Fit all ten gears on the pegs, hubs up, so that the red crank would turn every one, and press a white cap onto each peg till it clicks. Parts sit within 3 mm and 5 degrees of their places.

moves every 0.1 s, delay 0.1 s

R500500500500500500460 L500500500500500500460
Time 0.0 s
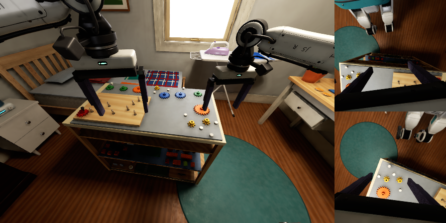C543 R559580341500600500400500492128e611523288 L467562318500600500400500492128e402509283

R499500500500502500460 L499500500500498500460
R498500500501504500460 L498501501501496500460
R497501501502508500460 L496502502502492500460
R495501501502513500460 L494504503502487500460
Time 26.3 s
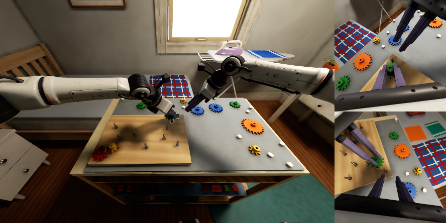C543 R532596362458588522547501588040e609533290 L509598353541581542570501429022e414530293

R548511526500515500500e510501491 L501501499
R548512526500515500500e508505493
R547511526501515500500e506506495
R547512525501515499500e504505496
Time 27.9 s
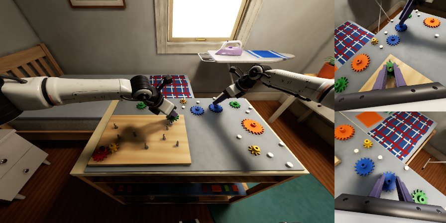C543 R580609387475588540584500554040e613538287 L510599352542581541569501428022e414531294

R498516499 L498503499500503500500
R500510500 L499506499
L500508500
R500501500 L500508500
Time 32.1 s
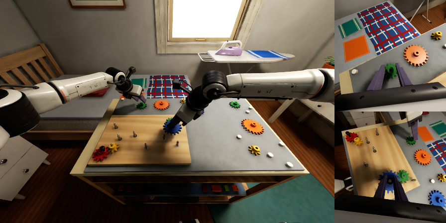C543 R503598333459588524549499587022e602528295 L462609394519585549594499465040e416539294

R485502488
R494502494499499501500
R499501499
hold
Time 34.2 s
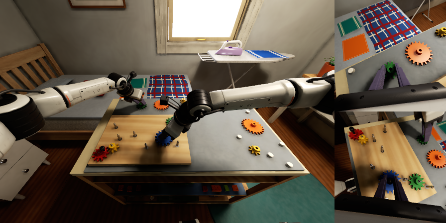C543 R495608327460588523549499587022e595532299 L461615394518585550594500466034e417542294

hold
hold
hold
hold
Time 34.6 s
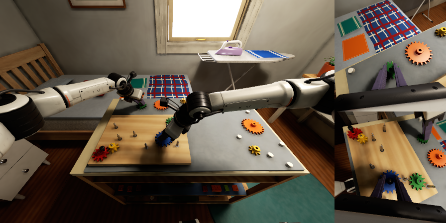C543 R495609327460588524550499587033e595532300 L461614394518585549594500466024e416542294

R501498500 L499499499
R502487501 L498490494500501500500
R505476503500501501500 L497481487
R515473508500504501500 L495478474500502500500
R525474515500507500500 L493479461500503500500
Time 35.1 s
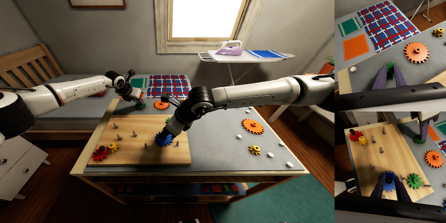C543 R497604327459588524550500587033e597530298 L461610391519585550594500465024e412539293

R535479521500509500500 L490482453499504500500
R543483526500511500507e528493480 L489484448499504500500e460482472
R547489528500512500500e527496479 L490486447499504500500e462484469
R547493528501512501500e525500479 L490489447499504500500e466490468
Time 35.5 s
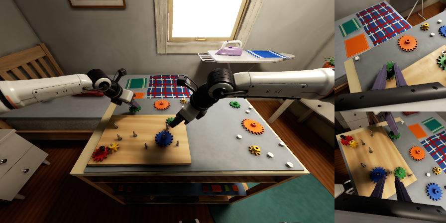C543 R512594336462588529561500579033e607526291 L456602372521584549592501460024e394531283

R547496529501512501500 L489492447498504500500e469494467
R547500528501512500500 L489494447498504500500e471496465
R547504528501513500500 L489496448499504500500
R547506528501513500500 L490498450499504500500
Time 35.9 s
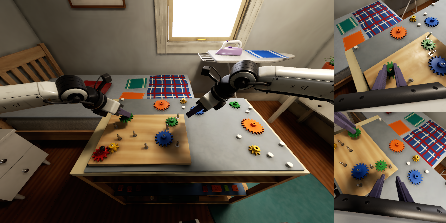C543 R533592348467587537575500567040e617527282 L451598349524585548589500455024e379528268

R547508528500512500500 L492500458499504500500
R547509529501512500500 L494502468499503500500
R547511529501512500500e506504493 L496503481
R547512528501512500500e504502495 L498503492
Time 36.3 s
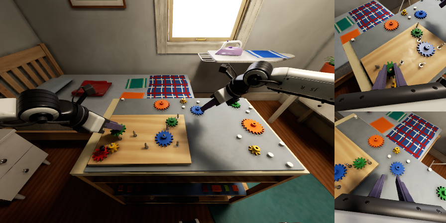C543 R554595360474587543586500551040e622531276 L447597330526585547587500451024e370530254

R548513528501513500500 L499502498
R547513528501513500500
R547513527501512500500
R547512527501512500500
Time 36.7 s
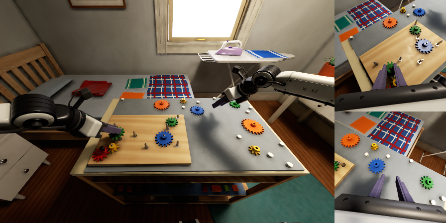C543 R572601371481586547593500536040e623533275 L446598328526585546587500450024e369530252

R547511528502512499500
R547510528502512499500
R547507528501513500500
R544505527501512500500e489503514
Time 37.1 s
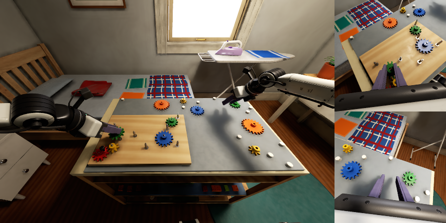C543 R596607384491585551599500517040e622536278 L446598328526585546587500450024e369530252

R537503522501510499500e488501513
R528500517501508499500
R516499510
R507499505501502500500
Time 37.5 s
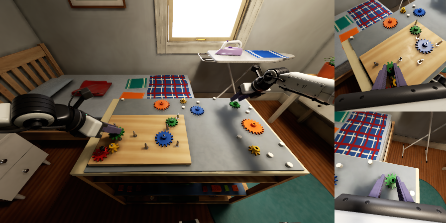C543 R613608393499585553600500501040e616537284 L446598328526585546587500450024e369530252

hold
hold
hold
R500499500
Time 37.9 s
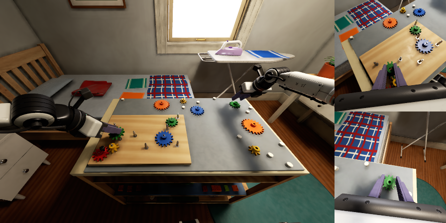C543 R615608394500585553600500500040e616538284 L446598328526585546587500450024e369530252

hold
hold
R500510499 L501505500
R501519498 L501509500
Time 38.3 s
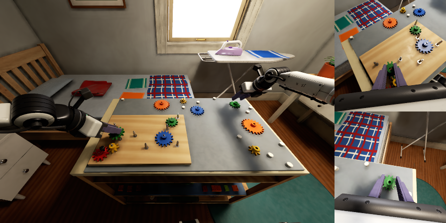C543 R615608394500585553600500500040e616538284 L446598328526585546587500450024e369530252

R501518499 L501509500
R500511500 L500508500
L500508500
L500508500
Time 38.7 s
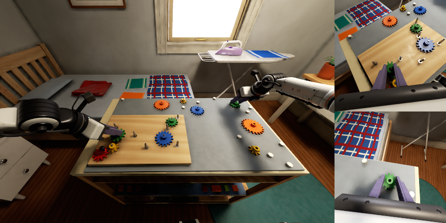C543 R615614394500585553600500500040e615540285 L447602328526585546587500450024e369531253

L500505500
L500502500
hold
hold
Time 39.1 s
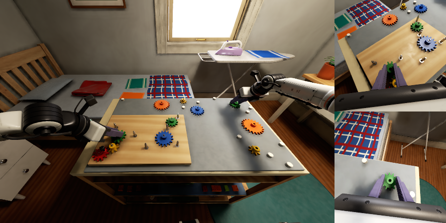C543 R615615394500585553600500500040e615541285 L447604328526585546587500450024e370532253

R500501500 L500506500
L500512500
L500512500
L500509500
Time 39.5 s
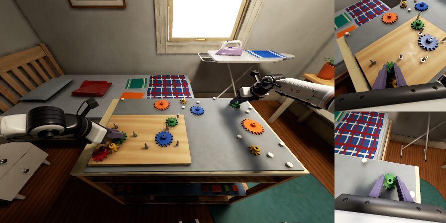C543 R615615394500585553600500500040e615541285 L447608328526585546587500451024e370533254

hold
hold
R500500500499500500460 L500501499500500500510
L500501499500501500509
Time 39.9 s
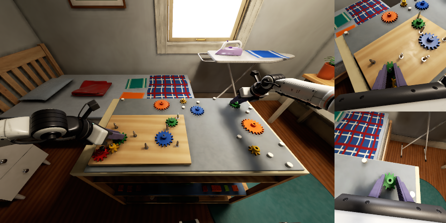C543 R615615394500585553600500500040e615541285 L447609328526585546587500450024e370534254

hold
L500501500500500500500
hold
hold
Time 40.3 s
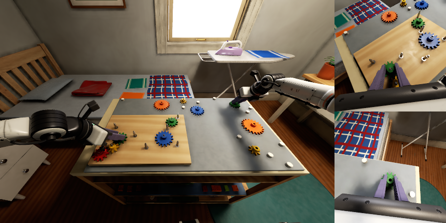C543 R615615394500585553600500500022e615541285 L446609328526585546587500450033e370535254

R499498499 L500498500
R495490496500498500500 L501491502e501494501
R489482491501496500500 L504483505e502489504
R478479483500493500500 L510481514501499500500
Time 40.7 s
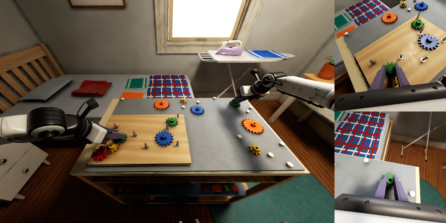C543 R613611393499585553600500502022e616539284 L447606329527585546587500450033e370533254

R468481476500490500500 L515483523501497499500
R461485471499488500500 L521488532501497499500
R457486468499487501500 L527490540502497499507
R456487467499486501500 L529494542503496499500
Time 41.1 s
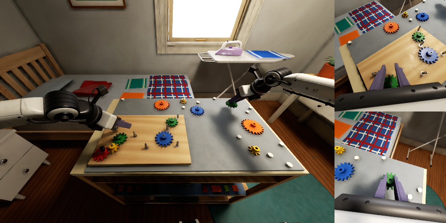C543 R599604382492585552599499517022e623535276 L455600340526584548588500453033e375530263

R456489467499485501500 L528498542503496499500e532498536
R456491467500485500500e507495488 L528500543503496499500e533498533
R456492467500486500500 L529502543503496499500
R456493467499486501500 L529504543503496499500
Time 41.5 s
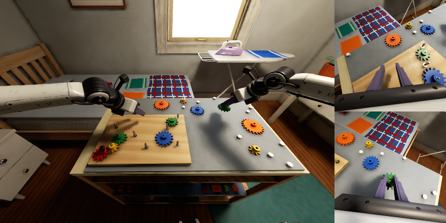C543 R579599368481585550593499537022e627533269 L468599358524582552591500458040e389529279

R456495466498486501500 L528507543504496499500
R455497466499486500500 L528508543504496499500
R455497467500486500500 L528509543503496499500
R456499467499486501500 L528508543503497499500
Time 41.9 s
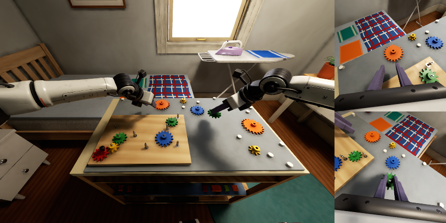C543 R559597353471585544583499556022e628533267 L481602377522580556593500464040e407533291

R457500466499486501500e496495506 L527508541504497499500
R457500466500486500500e493495510 L522509534504497499500
R457500467500486500500 L516508526503497500500
R456501466499486501500 L509506516502498500500
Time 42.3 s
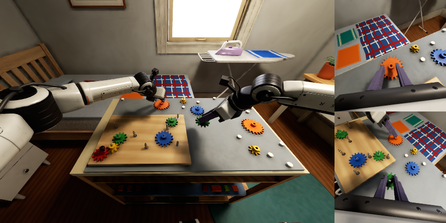C543 R540597339463585537570499572022e627532270 L492606393521577560595500468040e427540297

R457501467499486501500 L504505508
R457502467500486500500 L500503503
R459503468500487500500e483496521
R466502473500489501500
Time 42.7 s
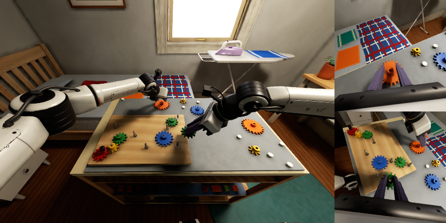C543 R521598325456585528553499585022e621532278 L495608396520577561595500469040e434542298

R474502480500491501500
R485502488499495500500
R494502495499498500500
hold
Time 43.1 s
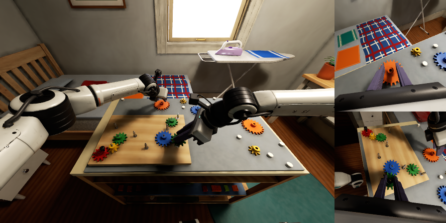C543 R511599317453585523544500590022e616531284 L494608396520577561595500469040e434542298

hold
R500500500
hold
L500501500
R500503500501502500500 L499509501
R500507500501504500500 L499516501
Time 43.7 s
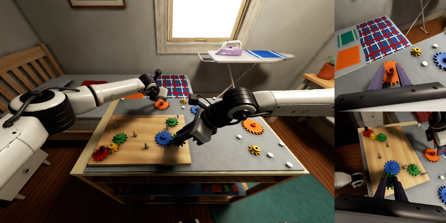C543 R511599317453585523544500590022e615531284 L494608396520577561595500469040e434542298

R500508500 L499515500
R500507501 L500510500
R500507501
R500508500 L500501500
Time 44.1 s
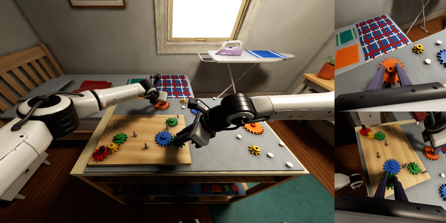C543 R511602317453585525547500588022e615533285 L494614396520577561595500469040e435546297

R500505500
hold
R500500500
L500500500500499500500
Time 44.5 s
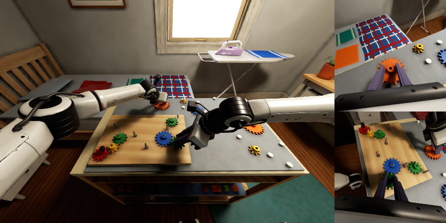C543 R511604317453585525547500588022e615534285 L494615396520577561595500469040e435546297

hold
hold
R500501500500506501500 L500500500500500500460
R500502501500512501500
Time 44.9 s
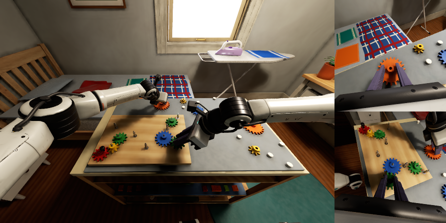C543 R511604318454585526548500588022e615534285 L494615396519577561595500470040e435546297

R500503501500514500500e495501506
R501504501500512500500
R501506500500507500500
R500509499
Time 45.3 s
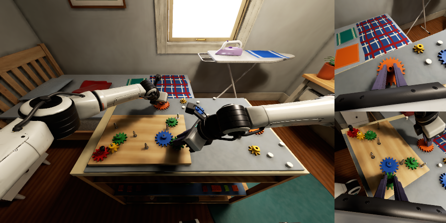C543 R511605318458585533562500578022e613535287 L494615396519577561595500470024e435546297

R500509500
R500507500500500499511
hold
R500501500500500500500
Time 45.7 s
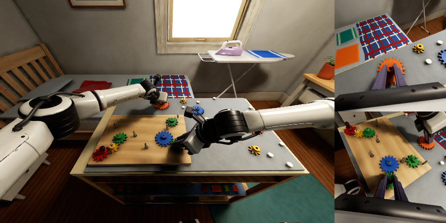C543 R511609318460585534564500577022e612537288 L494615396519577561595500470024e435546297

hold
hold
hold
R501497500 L500498499
R502487501 L496490496500501500500
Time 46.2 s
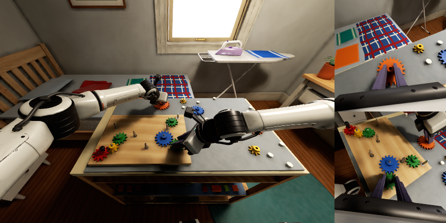C543 R511609318459585534564500577033e612537288 L494615396519577561595500470024e435546297

R506477502500501500500 L490481491500502500500
R516474504500502500500 L480478482500504500500
R527476508500503500500e522486477 L472480474500505500500e449480491
R539482512499504499500 L466483469500506500500e445482484
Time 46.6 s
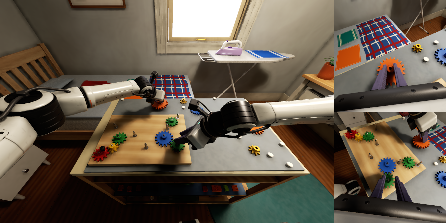C543 R515601319460585535565500576033e616533284 L489608392521576561594500467024e425541297

R547488514499504499507 L463486466499507500500
R550494515499505499500 L462488464499507500500
R550498516499505499500 L462489464499507500500
R551502516499505499500 L461491465499507500500
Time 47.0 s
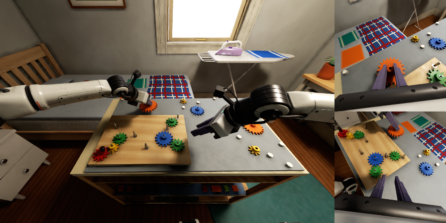C543 R534595324463585536570500572033e628532268 L473601378527576559591501458024e401535288

R551506516500505499500 L461493465499507500500e459493464
R551509516500505499500 L462494465499507500500e462494461
R551511516499505498500 L462496465499507500500e465498458
R551513516499505498500e506503481 L462499465499507500500e470501457
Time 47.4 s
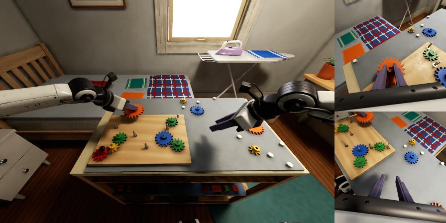C543 R557597331466586538575500566040e634535253 L456597362533576556586500449024e382532272

R551514516499505499500 L464500466499506500500e473504457
R551513516500506499500 L470501472499505500500e479503462
R551515515499506499500 L477503479500504500500e487503472
R551513516499505499500 L486503488500503500500
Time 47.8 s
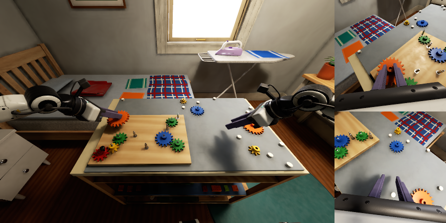C543 R580603337470587539580500560040e636537245 L441597349538576552581500442024e370533255

R551512516499505499500 L494502495
R550509516500505499500 L498502498
R548506515500505499500
R541503512499504499500
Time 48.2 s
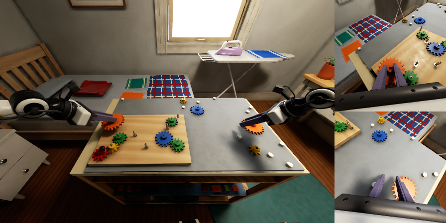C543 R602608344473587540584501554040e636537244 L437598345539576551580500440024e368534250

R530500510499503499500
R518499506500503499500
R508499502
hold
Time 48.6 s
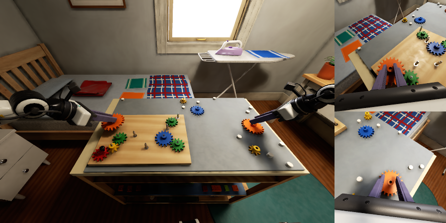C543 R616609348476588541587501550040e636537246 L437598345539576551580500440024e368534250

hold
R500500500
hold
R500501500 L500500500
R501509500 L500504500
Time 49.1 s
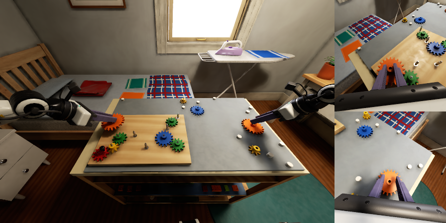C543 R617608348476588541587500550040e636537246 L437598345539576551580500440024e368534250

R501516499500500499500 L501507499
R500515500 L501508499
R499510500 L500508500
R500505500 L499508500
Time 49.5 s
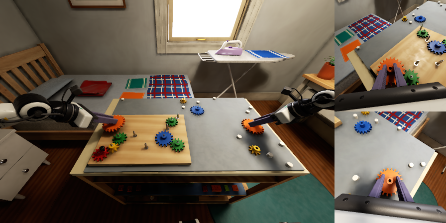C543 R617614348477588541587499550040e636538247 L437601345539576551580500439024e368534250

L500508500
L500505500
hold
hold
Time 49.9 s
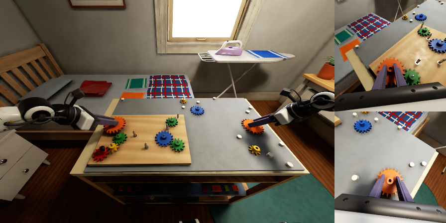C543 R617615348477588541587499550040e636538247 L437604345539576551580500439024e368535251

L500506500499499500500
L500512500
L500512500500499500500
L500508500
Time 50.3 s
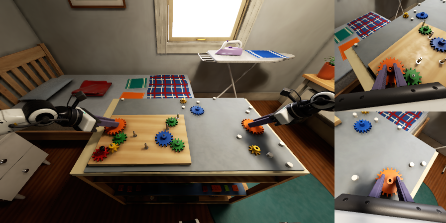C543 R617615348477588541587499550040e636538247 L437606345538577551580500440024e368536251

L500504499
hold
hold
R500500500500500500460 L500500500500500500510
L500500500500500500509
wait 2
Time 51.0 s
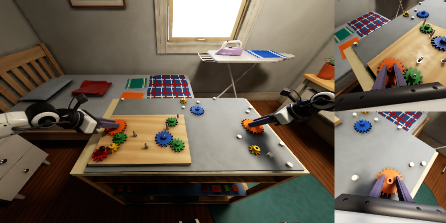C543 R617615348477588541587499550040e636538247 L437609345538577552581500441024e368537251

hold
hold
R499499499 L500499500
R495492499500499500500 L500491500
R490485498500498500500 L500483502
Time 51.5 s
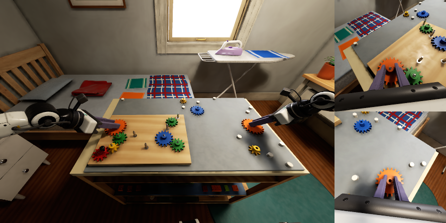C543 R617615348477588541587499550024e636538247 L437609345538577552581500441033e368537251

R480483495500497500500 L498480509500497500500
R470485492500496500500 L496480518500494500500
R460486490500494500500 L494484530501491500500e508491517
R453487488500493501500 L492489541501487499500
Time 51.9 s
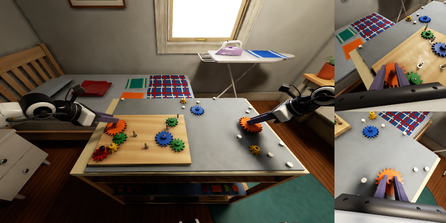C543 R608608346476588540585499553024e636537245 L436601349536577553583500444033e369535253

R449488487499492501500 L491495547501485499500
R447489487499492501500 L490500550502484500500
R447491487500492500500 L490504551502484500500
R447492487500492500500e496494516 L490507551502484500500
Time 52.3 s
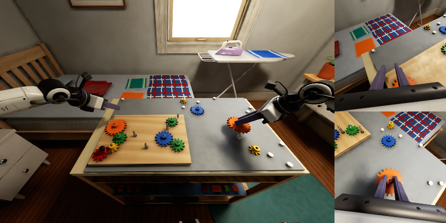C543 R586603341471588537578500562024e636537247 L433598369524575561593500463033e377533266

R447493487500492501500 L490509550503484500500
R447493487500493501500 L490512550503484500500
R448495486500493500500e490493525 L490514550502484500500e520507518
R448495487500492500500 L490513549502484501500
